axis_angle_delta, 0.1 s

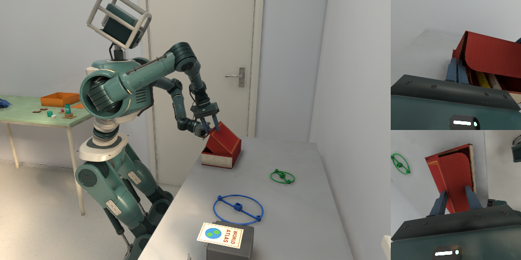R 419 87 146, 32 -8 -94, -92 20 -33, 44. L 452 200 86, 96 -22 -16, -23 -97 -3, 2. Base. Camera 491 -1199 611, -11 93 -34, 99 12 -1

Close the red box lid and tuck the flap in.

right position: -0.4 0.6 1.0; rotation: 0.18 0.98 0.00 6.0
left position: 0.0 0.0 0.0; rotation: 0.66 0.49 0.56 0.1; gripper: 0.4
base: 0.0 0.0 0.0
